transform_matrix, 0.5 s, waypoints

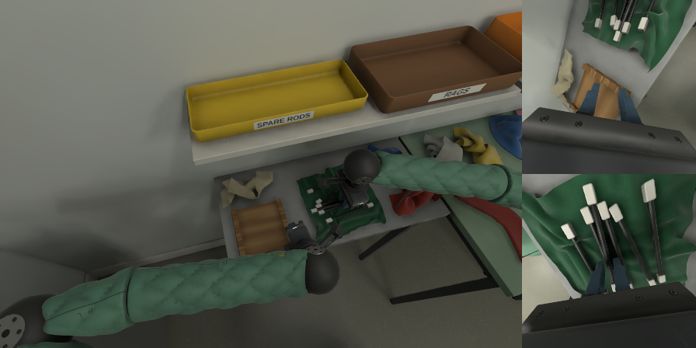R 695 -104 25, 0 -6 -100, 100 3 0, 16. L 615 87 74, 62 -5 -79, -78 -21 -59, 34. Base. Camera 417 211 748, 52 -9 -85, -21 -98 -3
right matrix: -0.033 0.999 0.001 0.695 0.997 0.033 -0.063 -0.104 -0.063 -0.001 -0.998 0.025; gripper: 0.016
left matrix: 0.141 -0.776 0.615 0.615 -0.976 -0.214 -0.047 0.087 0.169 -0.594 -0.787 0.074; gripper: 0.034
base: 0.000 0.000 0.000

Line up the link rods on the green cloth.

right matrix: -0.033 0.999 0.002 0.694 0.997 0.033 -0.063 -0.104 -0.063 0.000 -0.998 0.024; gripper: 0.010
